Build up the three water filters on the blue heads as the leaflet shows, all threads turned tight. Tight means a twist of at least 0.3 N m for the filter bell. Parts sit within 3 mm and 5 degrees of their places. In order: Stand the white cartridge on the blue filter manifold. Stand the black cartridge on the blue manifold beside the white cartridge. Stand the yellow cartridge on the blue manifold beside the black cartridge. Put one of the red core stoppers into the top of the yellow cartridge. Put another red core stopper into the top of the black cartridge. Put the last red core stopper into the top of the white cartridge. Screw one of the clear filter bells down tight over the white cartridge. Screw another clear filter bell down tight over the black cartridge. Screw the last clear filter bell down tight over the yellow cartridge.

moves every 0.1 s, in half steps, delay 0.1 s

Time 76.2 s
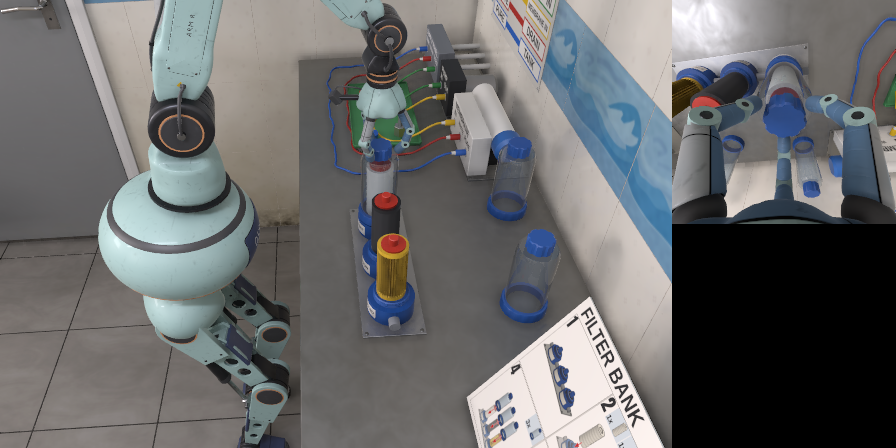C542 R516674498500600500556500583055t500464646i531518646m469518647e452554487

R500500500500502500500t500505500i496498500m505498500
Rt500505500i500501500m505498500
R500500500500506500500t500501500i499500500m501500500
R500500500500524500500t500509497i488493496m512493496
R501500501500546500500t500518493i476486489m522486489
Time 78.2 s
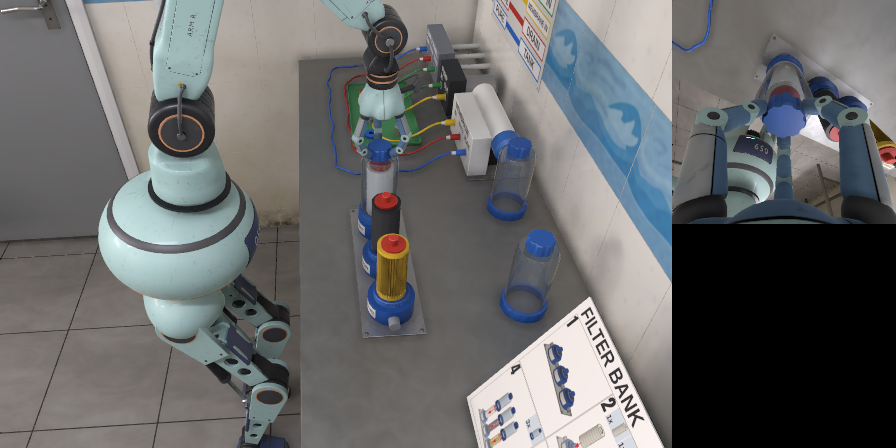C542 R516675498500600500487500401043t500470646i526515646m475514646e452554487

R501498499500596500500i472484485m526483485
R501498499500586500500i470486485m525480485
R503498497500572500500
R503498497500554500500i467491485m521476485
R502498496499536501500i466493485m520475485
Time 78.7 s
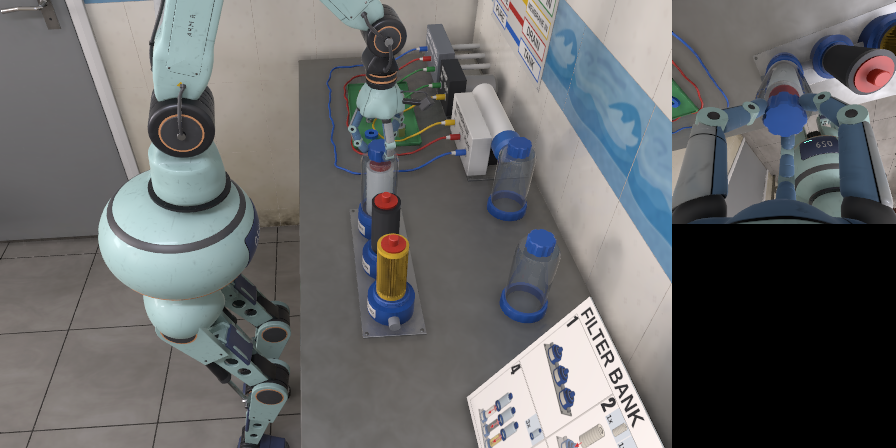C542 R516675498500600500422500437043t500471646i530509646m480520646e452554487

R502498496499520501500i464496484m517471485
R503498494500510500500
Ri463499484m515468485
Rt501523490i462500484m515466484
Rt501518493i470498489m513474489
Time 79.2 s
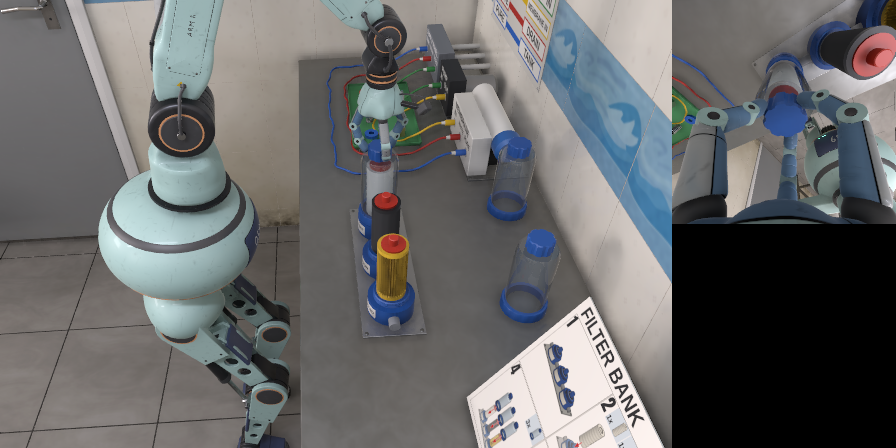C542 R516675498500600500416500445043t500471646i530507646m481521646e452554487

R502496496t500506498i490499498m506493498
R502492496t500499500i501500500m499501500
R502484496t500497500i503502500m497501500
R503472497500500500500t500496500i504503500m496501500
R514454501499478501500t500485500i510511501m484505500
R529444506499454501500t500487500i507512501m482505499
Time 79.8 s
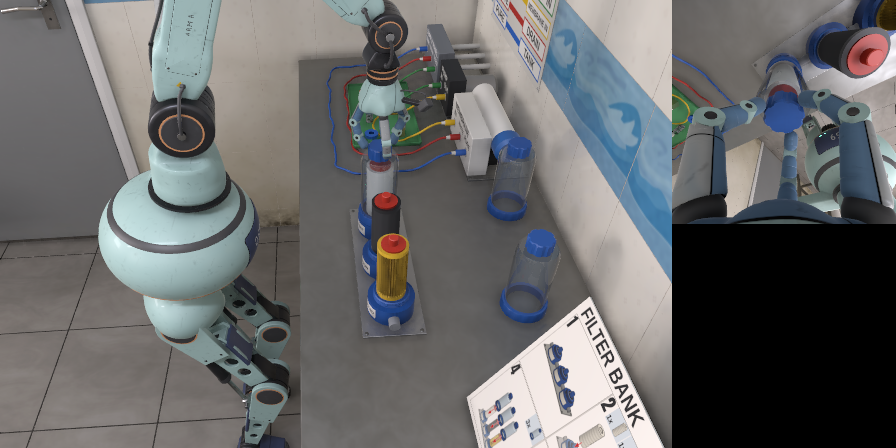C542 R517670498500600500417500444052t500466646i534509646m477524646e449553486

R560452513499432501500t500491500i504511500m486500500
R588468517499414501500t500498500i501506500m494497500
R604484519499406501500i500503500m499496500
R604494519499406501500
R602500521499404501500i500501500
